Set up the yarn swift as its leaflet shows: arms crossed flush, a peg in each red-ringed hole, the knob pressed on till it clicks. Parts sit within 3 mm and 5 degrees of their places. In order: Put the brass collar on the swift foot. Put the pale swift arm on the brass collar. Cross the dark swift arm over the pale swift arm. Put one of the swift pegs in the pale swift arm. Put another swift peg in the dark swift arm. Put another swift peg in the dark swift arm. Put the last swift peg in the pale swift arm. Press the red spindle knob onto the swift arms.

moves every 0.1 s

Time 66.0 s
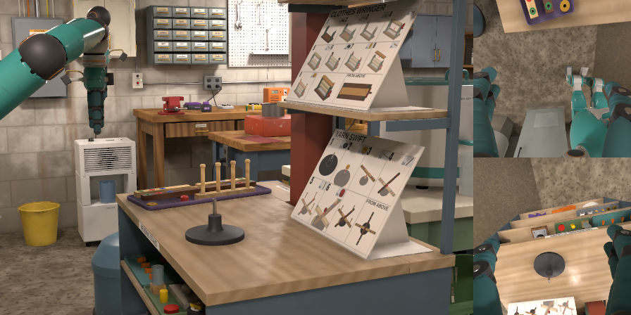C510 R406543628500600500476500597126t500425646i512574647m488574647e397501556 L389529720500600500525500403126t500575645i512426647m488426647e325506736

hold
B504501499
B515503497
B530505493
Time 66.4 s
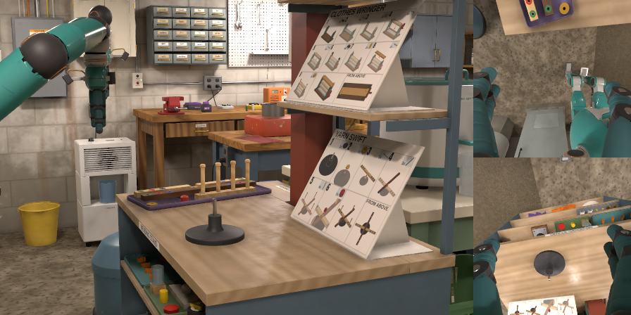C510 R409542628501600501477500597126t500425646i512574647m488574647e399501556 L392528721500600500524500403126t500575645i512426647m488426647e327506737

B543507490
B552509488
B557510488
B557510488
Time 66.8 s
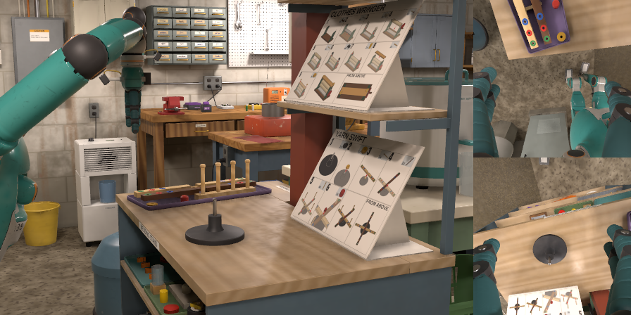C510 R432543634500600500481500598126t500425646i512574647m488574647e417501561 L418529727500600500521500402126t500575645i512426647m488426647e351506744

B553510488
B545508490
B533506493
B518503496
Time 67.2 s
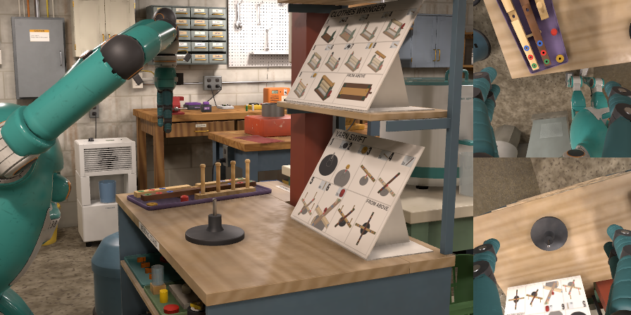C510 R450543638500600500483500599126t500425646i512574647m488574647e434501566 L439530732499600500518500402126t500575645i512426647m488426647e374506751

hold
hold
hold
hold
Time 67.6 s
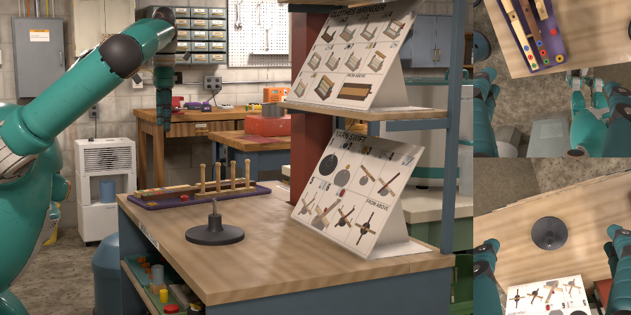C510 R449543638500600500483500599126t500425646i512574647m488574647e435501566 L438529731500600500518500402126t500575645i512426647m488426647e375506751

hold
hold
hold
R499502490500501500500 L494508495500503500500t500497500i500503500m500503500
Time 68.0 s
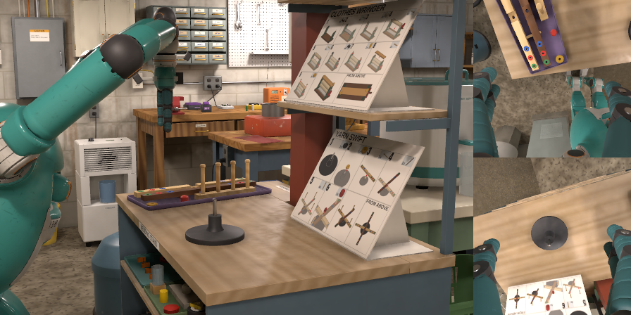C510 R449543637500600500483500599126t500425646i512574647m488574647e435501566 L438529731500600500518500402126t500575645i512426647m488426647e375506751

R499504478500503500500 L488519490500506500500t500488500i500512500m500512500e494513511
R498506465500505500500 L482529484500507500500t500488500i500512500m500512500e491522517
R497507456500506500500 L477537480500507500500t500490500i500511500m500511500
R496508450500507500500 L478543481500505500500t500493500i500511500m500511500
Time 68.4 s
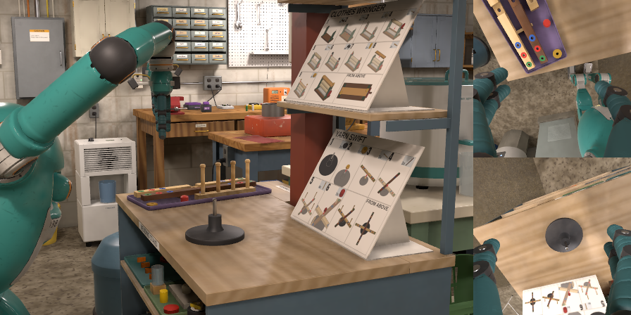C510 R448546621501600501491499600126t500425646i512574647m488574647e433503552 L430543724500600501507501400104t500561646i512440647m488440647e371513757

R495508448500507500500e485510452 L483548485500503500500t500494500i500511500m500511500
R494508448499507501500e481510454 L489552491499503500500t500495500i500511500m500511500
R494508449499507501500e480513456 L494554495499504500500t500494500i500511500m500511500
R493508449499507500500e477515456 L498555498499503500500t500493500i500511500m500511500
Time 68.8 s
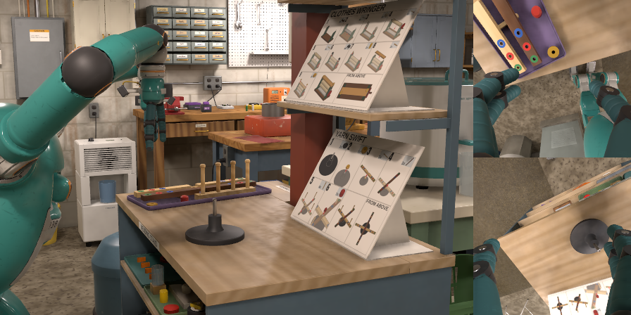C510 R446549599501600501502499600126t500425646i512574647m488574647e426508532 L426566720500600501502501400083t500554646i512454647m488454647e366520762

R492508449500507500500e474517458 L499555499500503500500t500492500i500511500m500511500
R491509449499507501500e472519460 L499555500500503500500t500491500i500512500m500512500
R491509449499507501500 L500554500500503500500t500491500i500512500m500512500
R490508449499507500500 L500549500500502500500t500491500i500511500m500511500
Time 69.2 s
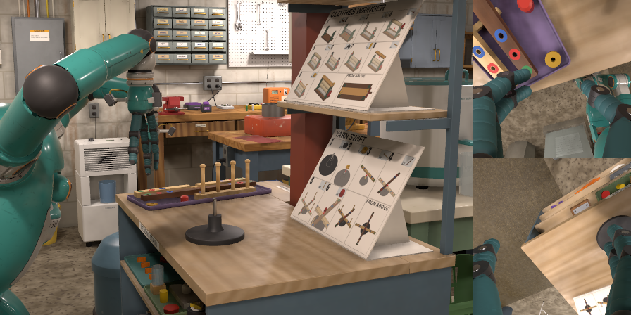C510 R442553576500600501512499599126t500425646i512574647m488574647e414516514 L426590720500600501498501400058t500544646i512468647m488468647e366525763

R489508449500507500500 L500541500500502500500t500491500i500506500m500506500
R488508449500507500500 L500529500t500489500i500504500m500504500
R488508450499507500500 L500519500t500488500
R487508450499507501500 L500510500t500494498i500507498m500507498
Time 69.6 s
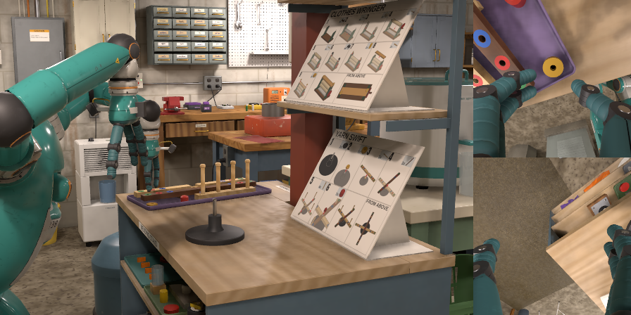C510 R437557554501600501523499597126t500425646i512574647m488574647e397527501 L426602720500600501497501400040t500531646i512473647m488473647e368528764

R486508451499507501500 Lt500497500i500501500m500501500
R486507453499507500500e458517487 Lt500498500i500499500m500499500
R487507457499506500500e460510492
R490505468499504500500e468504496
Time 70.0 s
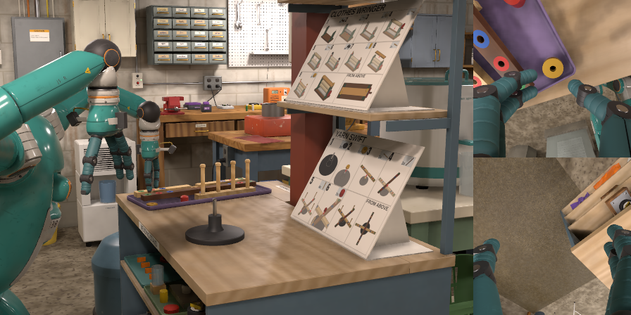C510 R431560535500600500532500595126t500425646i512574647m488574647e379535495 L426602720500600501497501400037t500528646i512474647m488474647e368528764

R494503479499503500500e479500499
R497501490
L500500500
R500500500500500500500
hold
L500501500
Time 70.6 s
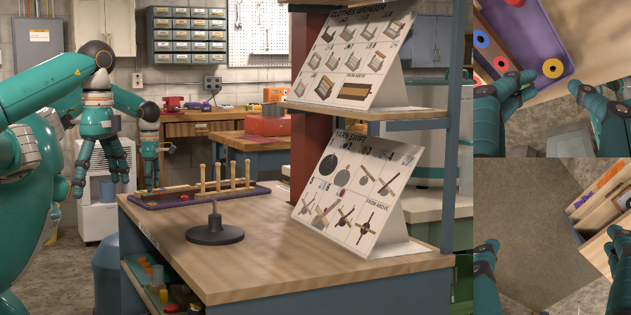C510 R429561531500600500534500594126t500425646i512574647m488574647e374535494 L426602720500600501497501400037t500528646i512474647m488474647e368528764

L501509499
L503518499e508499498
L503523499
L501522500
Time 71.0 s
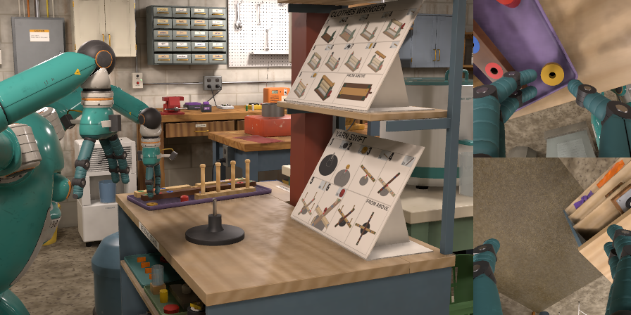C510 R429561531500600500534500594126t500425646i512574647m488574647e374535494 L427608720500600501497501400037t500528646i512474647m488474647e371528763

L497515504
L495505508
L495500508
L496500506
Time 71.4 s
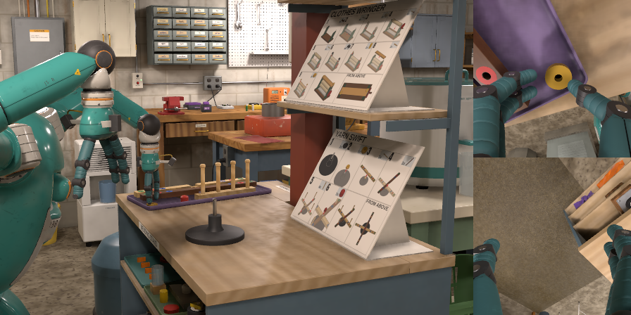C510 R429561531500600500534500594126t500425646i512574647m488574647e374535494 L425612722500600501497501400037t500528646i512474647m488474647e369530764

L500501501
L503501496
L504502494
L503503495
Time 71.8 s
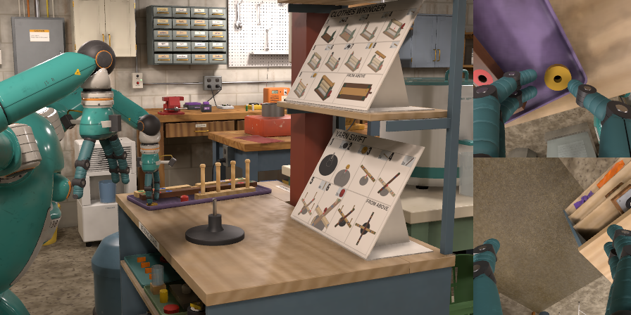C510 R429561531500600500534500594126t500425646i512574647m488574647e374535494 L426613721500600501497501400037t500528646i512474647m488474647e370530764

L502505498
L501505501
L500505503
L500505503
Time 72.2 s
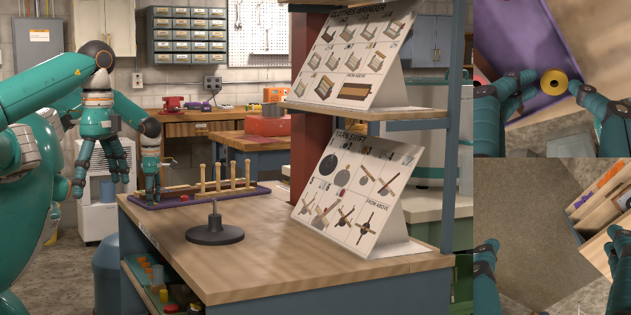C510 R429561531500600500534500594126t500425646i512574647m488574647e374535494 L426615721500600501497501400037t500528646i512474647m488474647e371530764

L500504501
hold
hold
Lt500496500i500504500m500504500
Lt500495500i500505500m500505500
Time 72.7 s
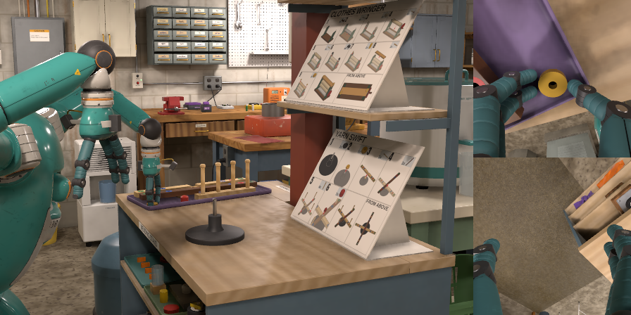C510 R429561531500600500534500594126t500425646i512574647m488574647e374535494 L426615721500600501497501400036t500527646i512474647m488474647e371531764

Lt500495500i500505500m500505500
Lt500495500i500505500m500505500
L500501501t500499500i500501500m500501500
Lt500496498i500502499m500502499
Lt500492497i500504498m500505498
Lt500490497i500506498m500506498
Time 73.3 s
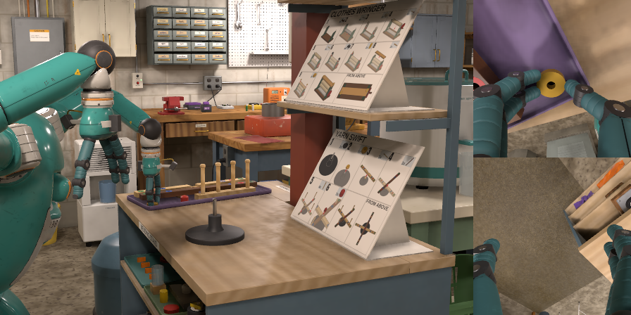C510 R429561531500600500534500594126t500425646i512574647m488574647e374535494 L426616721500600501497501400028t500524645i512479646m488479646e371531764

hold
hold
L500491500
L500482500m500506498
L502475497
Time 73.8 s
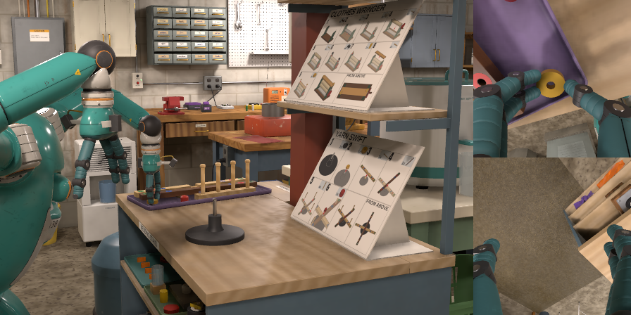C510 R430561531500600500534500594126t500425646i512574647m488574647e374535494 L426612722500600501497501400027t500523645i512479646m488478646e370530764

L504473492500499500500
L512473481500498500500e515488492
L519475468500497500500e531484485
L524478460500496500500e539483480
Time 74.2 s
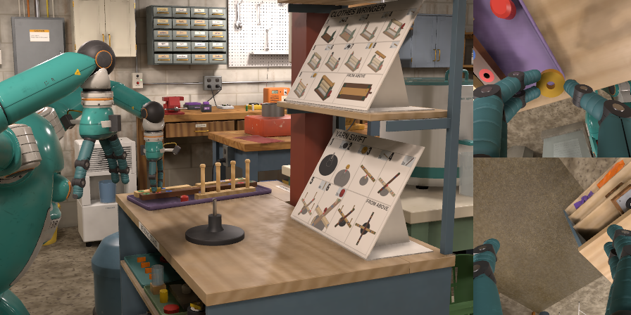C510 R429561531500600500534500594126t500425646i512574647m488574647e374535494 L431600714500600501500501400027t500523645i512479646m488478646e376525761

L525482458500496500500
L525484457500496500500
L526485456500496500500
L526486456499496500500
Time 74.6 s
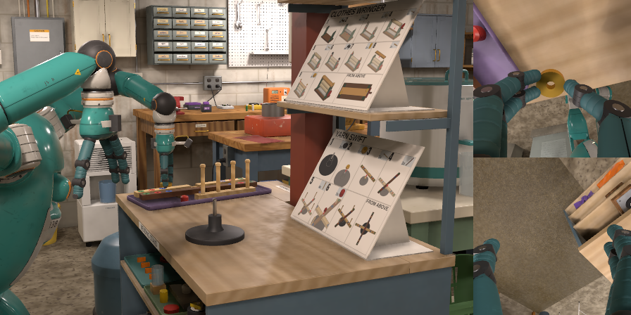C510 R429561531500600500534500594126t500425646i512574647m488574647e374535494 L442593695500600502506502400027t500523645i512479646m488478646e394520749

L526486456499496500500e533487465
L526486456500497500500
L526485456500497499500
L525486456500496499500
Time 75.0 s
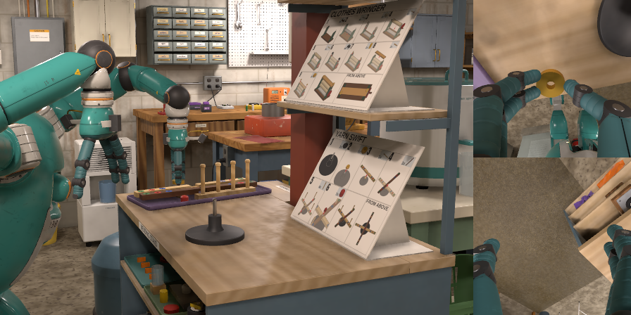C510 R429561531500600500534500594126t500425646i512574647m488574647e374535494 L454587676500600501511501401027t500523645i512479646m488478646e409515733

L526486457500496500500
L526486456499497500500
L526487456499496499500e519497455
L526488456500495499500
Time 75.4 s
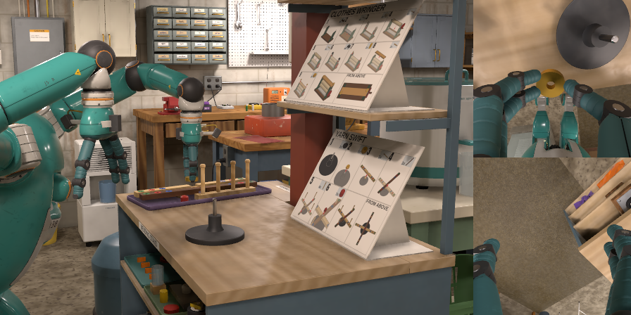C510 R430561531500600500534500594126t500425646i512574647m488574647e374535494 L465581656500600501517501401027t500523645i512479646m488478646e419514714

L525490457500495499500
L522497462500497500500
L518505471500498500500
L510511484
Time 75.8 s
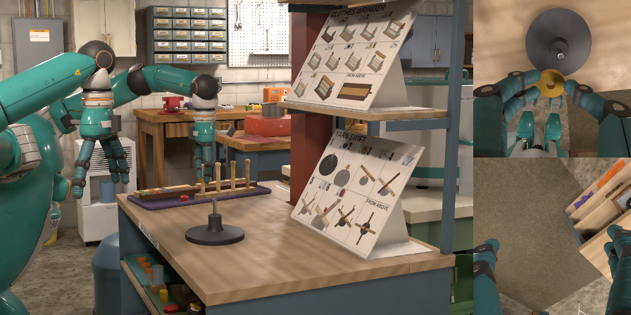C510 R430561531500600500534500594126t500425646i512574647m488574647e374535494 L475580640499600501522501403027t500523645i512479646m488478646e425518695

L503513495
L500509500
L500503501
hold
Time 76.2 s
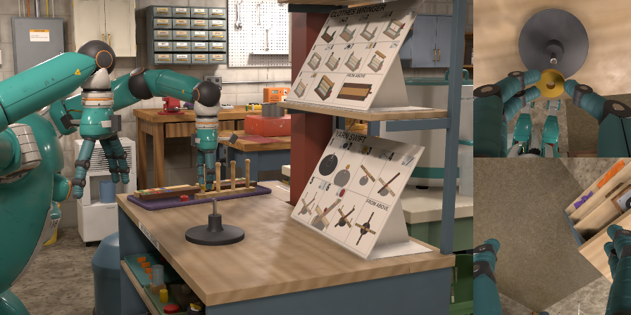C510 R429561531500600500534500594126t500425646i512574647m488574647e374535494 L476583639500600501522501403027t500523645i512479646m488478646e426520694

hold
L506506501
L511511501
L511513501
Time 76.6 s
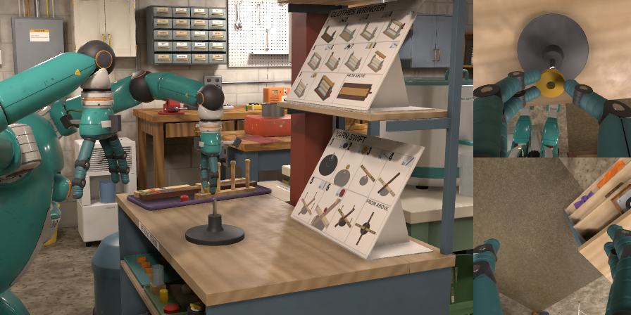C510 R429561531500600500534500594126t500425646i512574647m488574647e374535494 L479586639500600501522501403027t500523645i512479646m488478646e427522693

L509510501
L505508500
L502505500
L500503500
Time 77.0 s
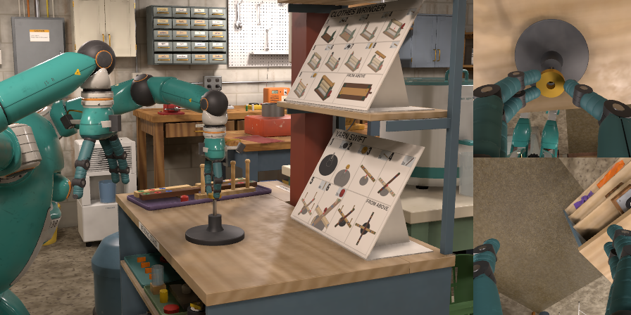C510 R429561531500600500534500594126t500425646i512574647m488574647e374535494 L481590639500600501522501403027t500523645i512479646m488478646e428525691

L500503500
L500507500
L500512500
L500518500
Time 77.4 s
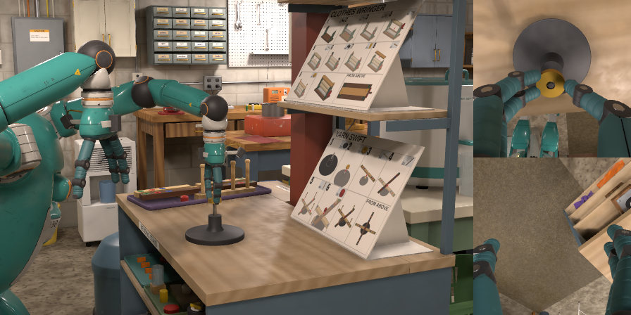C510 R429561531500600500534500594126t500425646i512574647m488574647e374535494 L481594639500600501522501403027t500523645i512479646m488478646e428526692

L500521500
L500520500
L500516500e500503500
L499509500
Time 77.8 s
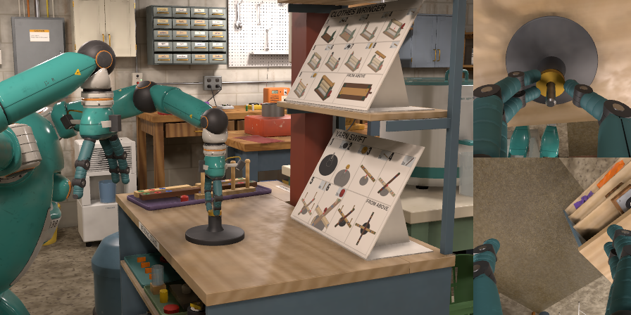C510 R430561531500600500534500594126t500425646i512574647m488574647e374535494 L481602639500600501522501403027t500523645i512479646m488478646e429530692

L500502500
L500500500
hold
Lt500494499i500505499m500505499
Lt500498500i500502500m500502500
Lt500501500i500499500m500499500
Lt500502500i500498500m500498500
Lt500503500i500497500m500497500
Li500497500m500497500
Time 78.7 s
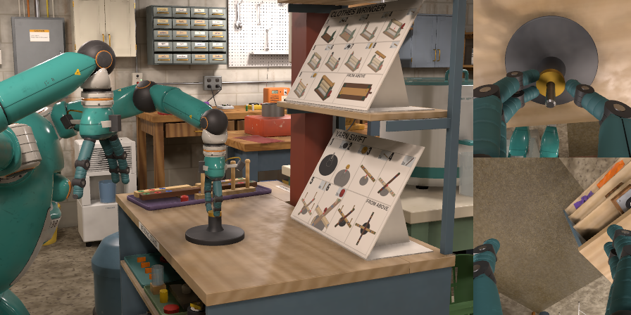C510 R429561531500600500534500594126t500425646i512574647m488574647e374535494 L481602639500600501522501403033t500526646i512476647m488476647e429529692

Li500497500
Lt500501500m500498500
Lt500501500
Li500499500
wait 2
L500490500
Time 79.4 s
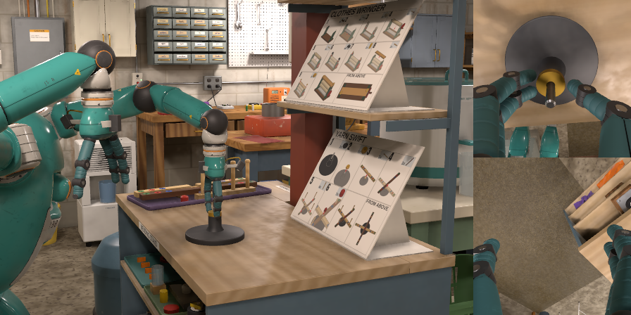C510 R429561531500600500534500594126t500425646i512574647m488574647e374535494 L480602639500600501522501403037t500528646i512473647m488473647e429529692

L500477501
L499464503500499500500
L498457507500498500500
L495458520500497500500
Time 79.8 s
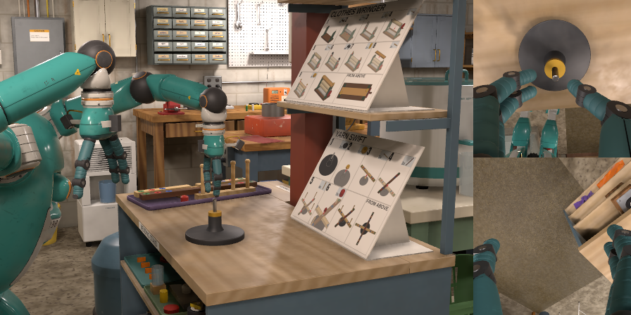C510 R429561531500600500534500594126t500425646i512574647m488574647e374535494 L480585642500600501524501403037t500528646i512473647m488473647e427523693

L491466533500496500500
L489479544500496500500
L488492550500496501500
L487502552500496501500e483494545
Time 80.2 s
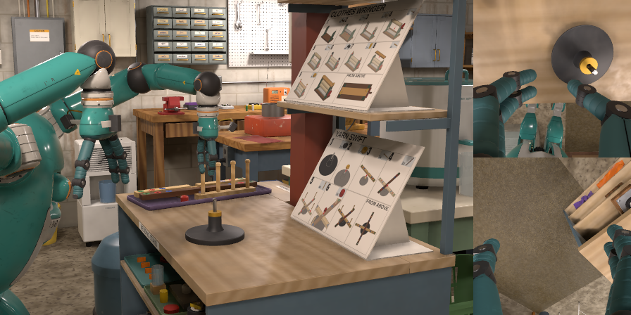C510 R429561531500600500534500594126t500425646i512574647m488574647e374535494 L475578661500600501530501405037t500528646i512473647m488473647e421516709

L487507551500497500500
L486508551500497500500
L486509551500497501500
L487509551501497501500
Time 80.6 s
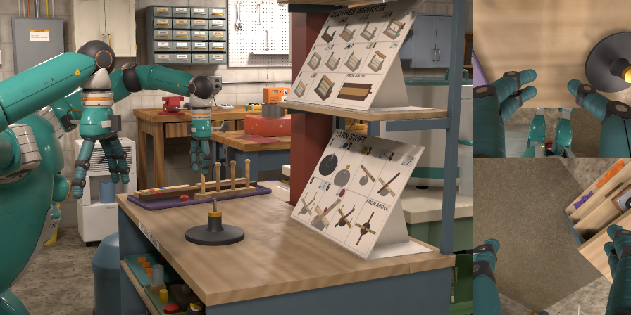C510 R429561531500600500534500594126t500425646i512574647m488574647e374535494 L469582684500600500535500406037t500528646i512473647m488473647e412516729

L487510551501497500500e476503534
L487509552500497500500e474503532
R500500500 L487508551500497500500
L487509551500497501500
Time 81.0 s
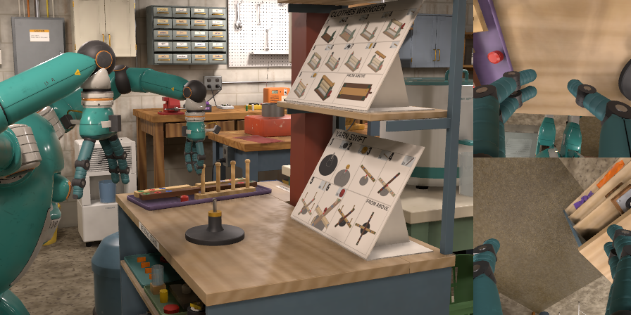C510 R429561531500600500534500594126t500425646i512574647m488574647e374535494 L463586706500600501539501408037t500528646i512473647m488473647e401518743

L487509551500496501500
L487509551500496500500
L487509551501496500500e473505520
L487508551501497500500
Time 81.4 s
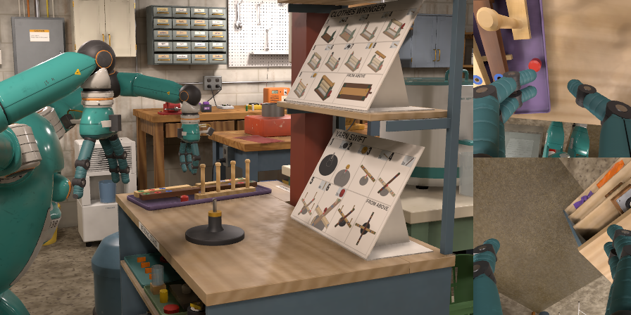C510 R429561531500600500534500594126t500425646i512574647m488574647e374535494 L457590728500600501544501410037t500528646i512473647m488473647e389522754

L488508551500497500500
L487510551500496500500
L487510551500496500500
L487511551500496500500
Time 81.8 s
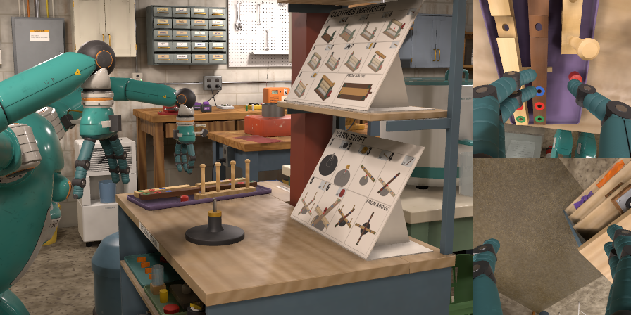C510 R429561531500600500534500594126t500425646i512574647m488574647e374535494 L451594751500600500549500413037t500528646i512473647m488473647e378526760

L488513549501495500500
L490516540501496500500
L492519530
L495519517500499500500
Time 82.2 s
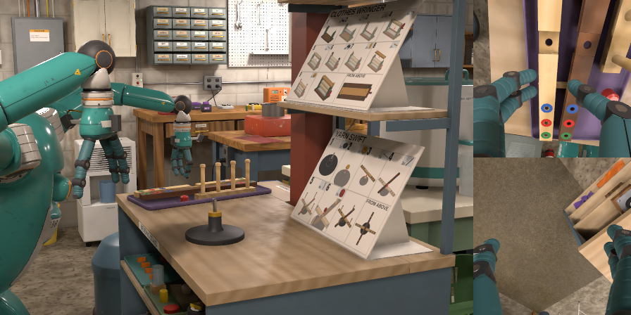C510 R430561531500600500534500594126t500425646i512574647m488574647e374535494 L446601766499600501553501415037t500528646i512473647m488473647e373530763

L498516506e502501500
L500509500
hold
hold
hold
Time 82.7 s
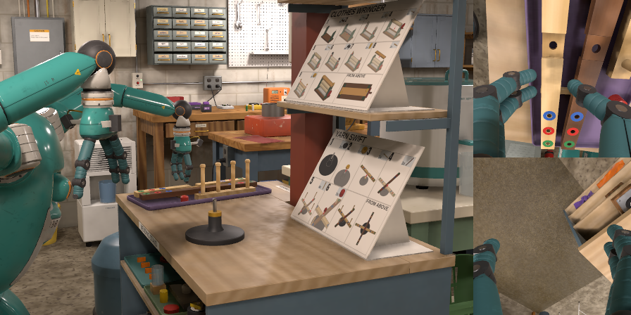C510 R430561531500600500534500594126t500425646i512574647m488574647e374535494 L446604767499600501553501415037t500528646i512473647m488473647e373530763

L500508502
L500515503
L500515502
L500511501
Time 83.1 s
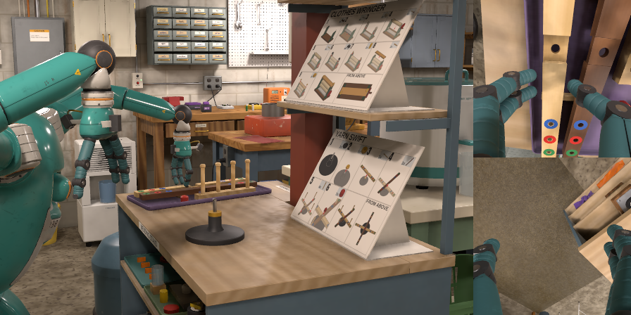C510 R430561531500600500534500594126t500425646i512574647m488574647e374535494 L446609768499600501553501415037t500528646i512473647m488473647e374531763

L499508501
L499506501
L500505500
L500505500
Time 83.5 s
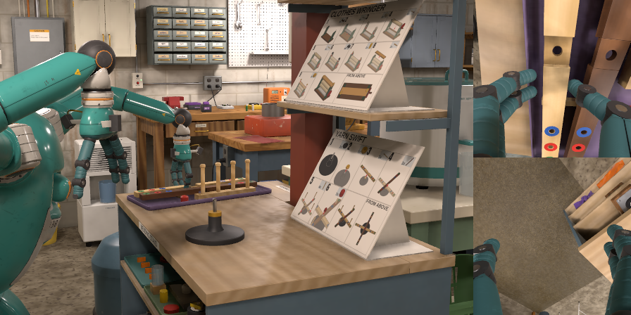C510 R430561531500600500534500594126t500425646i512574647m488574647e374535494 L446612768500600501553501415037t500528646i512473647m488473647e375532763

hold
L500501500
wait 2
Lt500494500i500505500m500505500
hold
